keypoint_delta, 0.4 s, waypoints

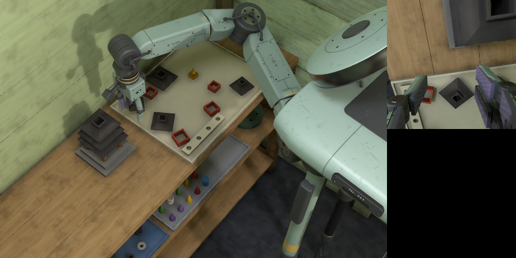R -188 1299 1009, 0 100 1, -67 -1 75, 57. Base. Camera 2247, -1 81 58, 100 1 0

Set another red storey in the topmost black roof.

R617603520489499491511499508 B500500500
